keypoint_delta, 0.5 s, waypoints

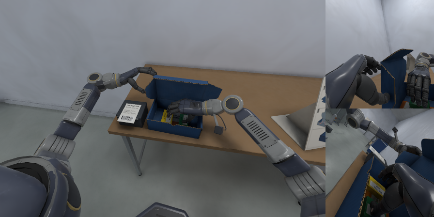R 65 451 381, -41 88 24, -88 -45 15, 63, tips 15 8 120, 21 87 125, 4 87 126, -13 87 121, -28 89 109. L -54 332 480, 85 50 -15, -51 75 -42, 64, tips 13 -8 124, 21 -86 125, 4 -87 126, -13 -87 122, -27 -89 109. Base. Head 13 45. Camera 1308, 0 71 70, 100 0 0

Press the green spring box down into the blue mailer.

R501509500507505498487493502t503488501i500500500m500500500r500500500l500500500 L532500499496499484502500498t504502500i500500501m500500500r500500500l500500500 B500500500 E499500
